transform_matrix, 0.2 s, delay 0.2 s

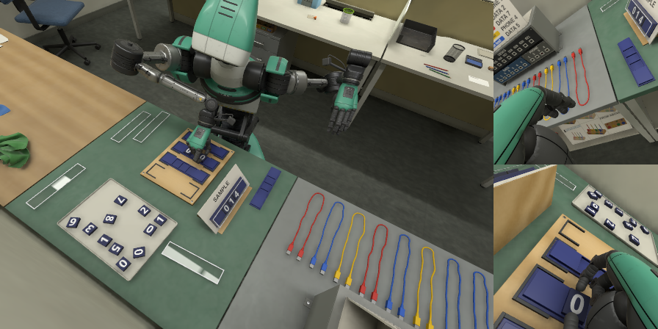R 493 6 23, 11 8 -99, 96 -25 9, 18, tips 17 24 107, 18 68 109, 6 45 63, -10 43 56, -22 42 51. L 301 459 215, 0 0 -100, -100 0 0, 96, tips 15 12 123, 21 -106 124, 4 -106 125, -13 -107 122, -28 -104 102. Base. Camera 1047 261 821, -59 -8 -81, -25 96 9
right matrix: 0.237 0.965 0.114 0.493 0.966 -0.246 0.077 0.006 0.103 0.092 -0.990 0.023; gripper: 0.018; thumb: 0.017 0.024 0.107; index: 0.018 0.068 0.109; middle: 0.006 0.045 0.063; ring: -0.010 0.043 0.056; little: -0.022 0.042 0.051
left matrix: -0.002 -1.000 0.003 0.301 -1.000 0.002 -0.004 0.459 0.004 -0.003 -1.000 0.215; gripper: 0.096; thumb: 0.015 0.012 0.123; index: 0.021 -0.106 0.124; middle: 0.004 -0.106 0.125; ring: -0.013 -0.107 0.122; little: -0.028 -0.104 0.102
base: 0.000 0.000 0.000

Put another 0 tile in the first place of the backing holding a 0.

right matrix: 0.244 0.968 0.061 0.494 0.954 -0.251 0.163 0.005 0.173 0.018 -0.985 0.020; gripper: 0.002; thumb: 0.018 0.031 0.104; index: 0.019 0.059 0.105; middle: 0.006 0.044 0.063; little: -0.021 0.041 0.051
left matrix: -0.002 -1.000 0.003 0.301 -1.000 0.002 -0.003 0.459 0.003 -0.003 -1.000 0.215
